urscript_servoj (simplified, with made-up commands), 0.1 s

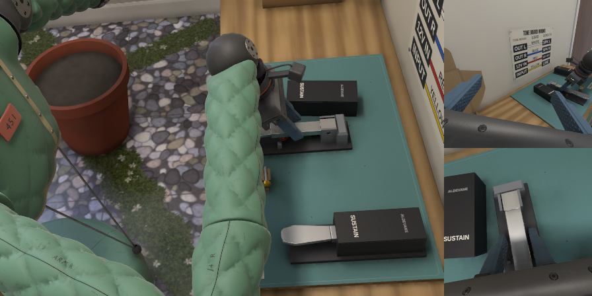R joints 90 36 -85 125 -118 93 87, 687 -27 853, 51 0 -86, 0 -100 0, 35. L joints 9 56 30 136 -88 55 -18, 577 399 1089, 76 -65 -7, -64 -71 -29, 110. Torso joints 446. Base. Camera 624 -790 1691, -7 65 -76, 100 -1 -10
right: servoj([1.5773, 0.6220, -1.4910, 2.1802, -2.0612, 1.6159, 1.5264])
right: rq_move(174)
left: servoj([0.1604, 0.9814, 0.5301, 2.3714, -1.5295, 0.9598, -0.3153])
left: rq_move(0)
set_torso([0.446])
set_base([0.000, 0.000, 0.0000])

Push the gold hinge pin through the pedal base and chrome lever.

right: servoj([1.5895, 0.6210, -1.4775, 2.1786, -2.0420, 1.6260, 1.5216])
set_base([0.000, 0.000, -0.0004])
